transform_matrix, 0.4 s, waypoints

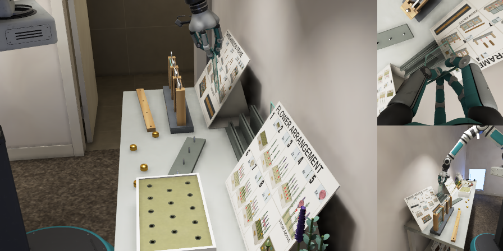R 676 -129 303, 27 -10 -96, 90 -34 29, 2, tips 0 -5 146, 29 -9 147, 6 9 147, -7 9 147, -29 -10 146. Base. Camera -77 -1439 784, 40 80 -45, 89 -45 -2
matrix: 0.351 0.896 0.270 0.676 0.936 -0.336 -0.103 -0.129 -0.002 0.289 -0.957 0.303; gripper: 0.002; thumb: 0.000 -0.005 0.146; index: 0.029 -0.009 0.147; middle: 0.006 0.009 0.147; ring: -0.007 0.009 0.147; little: -0.029 -0.010 0.146
base: 0.000 0.000 0.000

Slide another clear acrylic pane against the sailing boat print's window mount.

matrix: 0.349 0.910 0.222 0.645 0.937 -0.339 -0.083 0.010 -0.001 0.237 -0.972 0.332; gripper: 0.000; thumb: 0.000 0.005 0.140; middle: 0.001 0.002 0.142; ring: -0.001 0.001 0.142
